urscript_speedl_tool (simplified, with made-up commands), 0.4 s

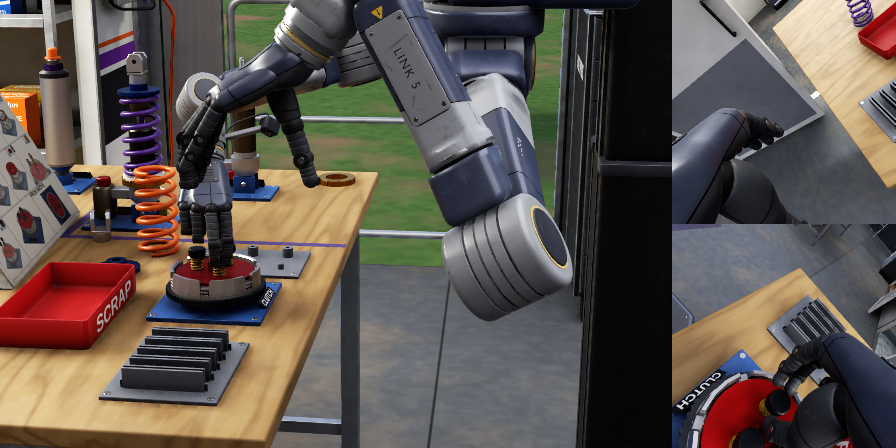R -176 515 1565, 1 100 0, 13 0 -99, 29, tips 15 25 124, 24 69 125, 6 69 125, -10 40 66, -21 39 60. L -86 275 1088, 0 100 0, 99 0 -15, 96, tips 15 12 123, 21 -106 124, 4 -106 125, -13 -107 122, -28 -104 102. Base. Camera 603, 0 29 96, 100 1 0

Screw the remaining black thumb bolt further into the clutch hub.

right: speedl(in_tool([0.000, -0.001, 0.004, 0.00, 0.00, 0.02]), a=5)
right: rq_move(195)
right: set_thumb([0.000, 0.011, 0.000])
right: set_index([0.000, -0.009, -0.001])
right: set_middle([0.000, -0.010, 0.000])
right: set_ring([0.000, 0.000, 0.000])
right: set_little([0.000, 0.000, 0.000])
left: speedl(in_tool([0.000, 0.000, 0.000, 0.00, 0.00, 0.00]), a=5)
left: rq_move(0)
left: set_thumb([0.000, 0.000, 0.000])
left: set_index([0.000, 0.000, 0.000])
left: set_middle([0.000, 0.000, 0.000])
left: set_ring([0.000, 0.000, 0.000])
left: set_little([0.000, 0.000, 0.000])
set_base([0.000, 0.000, 0.000])
